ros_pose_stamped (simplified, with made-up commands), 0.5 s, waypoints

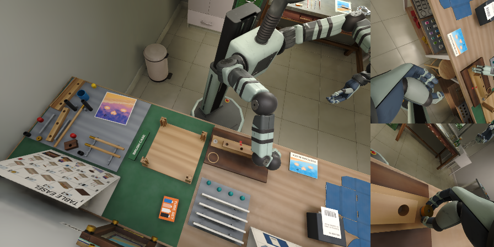R 512 -233 43, -1 0 -100, -1 100 0, 19, tips 10 22 104, 19 55 105, 6 54 104, -8 34 52. L 474 140 244, -32 -91 -28, -39 -14 91, 20, tips 12 -23 105, 18 -55 105, 4 -55 105, -10 -56 102. Base. Camera 439 -750 962, -33 26 -91, 57 82 3
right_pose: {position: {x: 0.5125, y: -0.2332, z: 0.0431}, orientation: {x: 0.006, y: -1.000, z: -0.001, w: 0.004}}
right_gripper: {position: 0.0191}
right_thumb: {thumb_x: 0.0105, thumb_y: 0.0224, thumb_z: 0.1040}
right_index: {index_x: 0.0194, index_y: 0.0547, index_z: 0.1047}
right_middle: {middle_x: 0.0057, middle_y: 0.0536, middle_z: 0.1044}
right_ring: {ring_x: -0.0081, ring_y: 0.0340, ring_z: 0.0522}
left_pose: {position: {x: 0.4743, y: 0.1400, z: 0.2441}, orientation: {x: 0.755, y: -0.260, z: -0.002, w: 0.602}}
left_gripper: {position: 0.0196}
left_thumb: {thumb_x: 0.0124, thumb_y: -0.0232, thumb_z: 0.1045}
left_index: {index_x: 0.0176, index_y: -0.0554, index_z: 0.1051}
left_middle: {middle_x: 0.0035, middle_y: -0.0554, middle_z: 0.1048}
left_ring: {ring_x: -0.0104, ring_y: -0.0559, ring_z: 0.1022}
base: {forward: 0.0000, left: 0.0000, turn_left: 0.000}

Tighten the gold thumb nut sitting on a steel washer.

right_pose: {position: {x: 0.5112, y: -0.2334, z: 0.0447}, orientation: {x: -0.132, y: -0.991, z: -0.001, w: 0.001}}
right_gripper: {position: 0.0220}
right_thumb: {thumb_x: 0.0110, thumb_y: 0.0207, thumb_z: 0.1042}
right_index: {index_x: 0.0196, index_y: 0.0560, index_z: 0.1047}
right_middle: {middle_x: 0.0057, middle_y: 0.0548, middle_z: 0.1045}
right_ring: {ring_x: -0.0081, ring_y: 0.0340, ring_z: 0.0525}
left_pose: {position: {x: 0.4738, y: 0.1405, z: 0.2443}, orientation: {x: 0.755, y: -0.260, z: -0.002, w: 0.602}}
left_gripper: {position: 0.0191}
left_thumb: {thumb_x: 0.0123, thumb_y: -0.0232, thumb_z: 0.1045}
left_index: {index_x: 0.0176, index_y: -0.0556, index_z: 0.1051}
left_middle: {middle_x: 0.0035, middle_y: -0.0547, middle_z: 0.1049}
left_ring: {ring_x: -0.0105, ring_y: -0.0557, ring_z: 0.1022}
base: {forward: -0.0001, left: -0.0001, turn_left: 0.000}
